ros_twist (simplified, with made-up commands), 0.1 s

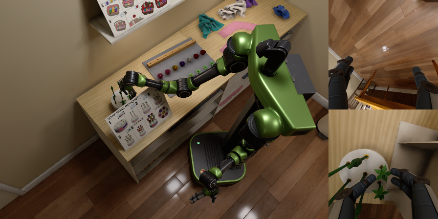R 703 -260 979, -7 6 -100, -79 61 9, 32, tips 0 -25 145, 12 24 147, -12 24 147. L 282 427 804, 33 34 -88, -94 6 -33, 126, tips 0 75 145, 12 -74 147, -12 -74 147. Base. Camera 546 596 2367, -4 -46 -88, -100 8 1

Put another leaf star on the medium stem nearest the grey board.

right_twist: {linear: {x: -0.118, y: -0.045, z: 0.096}, angular: {x: 0.00, y: -0.02, z: -0.26}}
right_gripper: {position: 0.032}
right_thumb: {thumb_x: 0.000, thumb_y: 0.000, thumb_z: 0.000}
right_index: {index_x: 0.000, index_y: 0.000, index_z: 0.000}
right_middle: {middle_x: 0.000, middle_y: 0.000, middle_z: 0.000}
left_twist: {linear: {x: 0.000, y: 0.000, z: 0.000}, angular: {x: 0.00, y: 0.00, z: 0.00}}
left_gripper: {position: 0.126}
left_thumb: {thumb_x: 0.000, thumb_y: 0.000, thumb_z: 0.000}
left_index: {index_x: 0.000, index_y: 0.000, index_z: 0.000}
left_middle: {middle_x: 0.000, middle_y: 0.000, middle_z: 0.000}
cmd_vel: {linear: {x: 0.000, y: 0.000}, angular: {z: 0.00}}
